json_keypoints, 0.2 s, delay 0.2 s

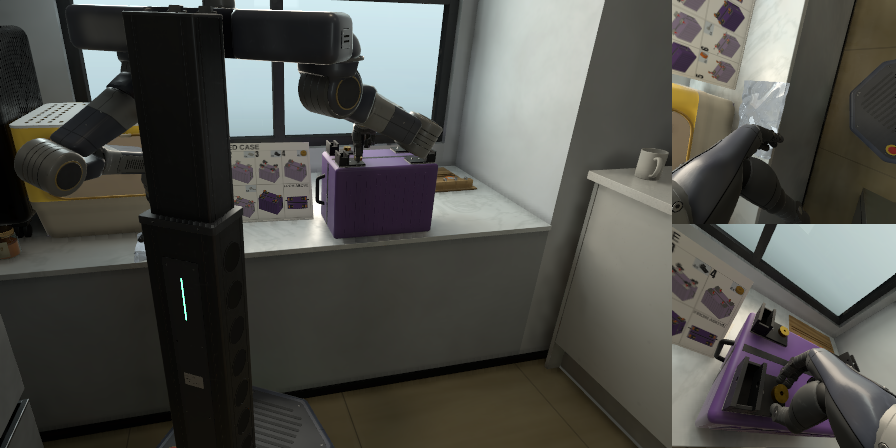R 642 -131 963, 1 -1 -100, 97 24 0, 29, tips 15 25 124, 23 69 126, 6 69 126, -10 41 65, -21 39 58. L 128 305 812, -44 26 -86, -90 -4 44, 96, tips 15 12 123, 21 -106 124, 4 -106 125, -13 -107 122, -28 -104 102. Base. Camera -821 -504 1392, 87 26 -41, 30 -95 3
{"right": {"points": [641.3, -130.5, 1083.2, 618.3, -137.4, 963.2, 665.6, -125.5, 963.3], "thumb": [15.0, 25.2, 124.3], "index": [23.4, 68.8, 125.7], "middle": [6.3, 69.1, 125.6], "ring": [-9.9, 40.7, 64.8], "little": [-21.3, 38.9, 58.2]}, "left": {"points": [180.2, 274.3, 915.7, 75.8, 303.1, 838.1, 179.7, 307.7, 786.7], "thumb": [15.1, 12.1, 123.1], "index": [21.1, -105.7, 124.2], "middle": [4.0, -106.2, 125.3], "ring": [-12.5, -106.9, 121.6], "little": [-28.1, -104.4, 102.2]}, "base": [0.0, 0.0, 0.000]}

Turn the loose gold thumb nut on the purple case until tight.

{"right": {"points": [642.5, -133.4, 1084.0, 627.4, -150.6, 963.8, 660.2, -114.6, 964.3], "thumb": [15.1, 25.1, 124.9], "index": [23.4, 68.7, 125.7], "ring": [-9.9, 40.7, 66.2], "little": [-20.6, 38.9, 59.5]}, "left": {"points": [180.4, 274.7, 915.4, 75.8, 303.5, 837.9, 179.6, 308.1, 786.4]}}
